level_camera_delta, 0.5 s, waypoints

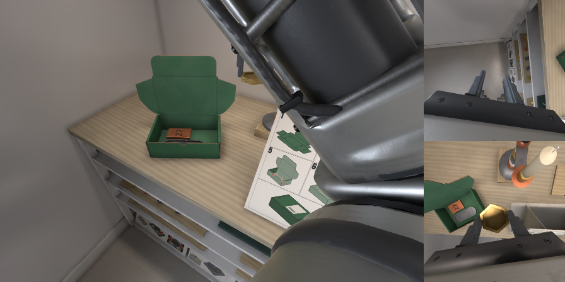R 104 193 467, 5 98 21, 96 1 -28, 56. L -368 263 122, -24 93 29, 77 0 64, 39. Base. Head -40 42. Camera 488, 0 67 74, 100 0 0

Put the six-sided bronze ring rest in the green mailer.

R375631578506474498490 L500500500 B500500500 E501500
